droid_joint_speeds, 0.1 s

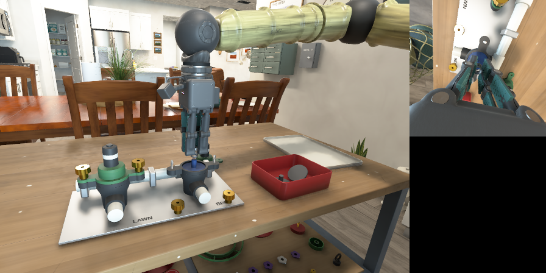R joints 103 13 80 102 101 81 8, 637 169 925, 0 0 -100, 98 -20 0, 14. Torso joints 566. Camera 221 424 1105, 79 -53 -31, -55 -83 4

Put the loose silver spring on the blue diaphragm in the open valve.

[-0.03, -0.01, -0.01, -0.03, 0.02, 0.00, -0.02, 0.90, 0.000]
